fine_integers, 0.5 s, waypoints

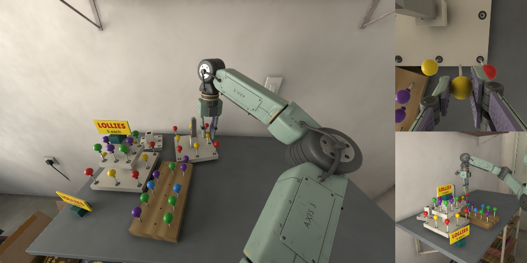R 685 178 160, -1 0 -100, 57 -82 -1, 23. Base. Camera 238 35 471, 77 33 -54, 39 -92 0
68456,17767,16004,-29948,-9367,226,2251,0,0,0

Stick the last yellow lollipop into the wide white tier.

77265,19203,15016,-29982,-9371,26,1792,-24,4,0
